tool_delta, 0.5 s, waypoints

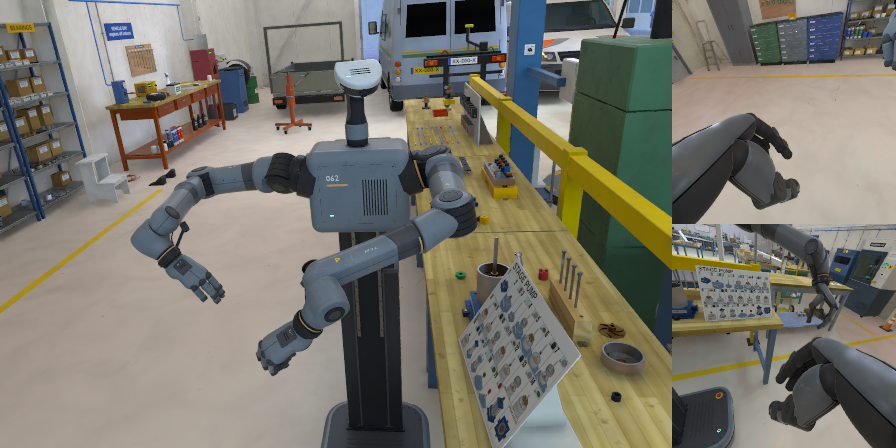R -373 651 1152, 31 91 29, 69 0 -73, 24, tips 17 26 124, 25 67 125, 6 67 125, -13 40 66. L -178 690 904, -13 89 43, 89 -8 44, 15, tips 17 -24 123, 25 -68 125, 6 -44 75, -13 -40 67. Base. Camera 933, -3 38 92, 100 7 0

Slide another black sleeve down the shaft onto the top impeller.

R502498500500500500501t500500500i500501500m500501500r500500500 L502501500500500500501t500500500i500500500m500500500r500500500 B525500506
